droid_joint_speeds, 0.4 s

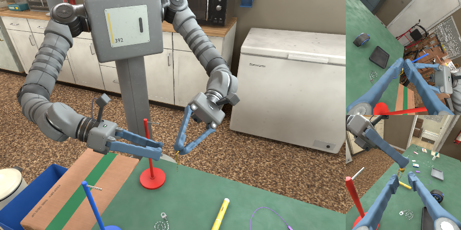R joints 52 30 -38 76 -98 58 -87, 729 -83 230, 45 84 -30, 87 -34 37, 23. L joints 50 17 -38 77 -119 47 -2, 755 -21 238, 58 -78 -25, -50 -58 64, 0. Camera 1142 -181 646, -76 27 -59, 36 93 -3

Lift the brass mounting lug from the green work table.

[0.00, 0.00, 0.00, 0.00, 0.00, 0.00, 0.00, 0.81, 0.00, 0.00, 0.00, 0.00, 0.00, 0.00, 0.00, 1.00]
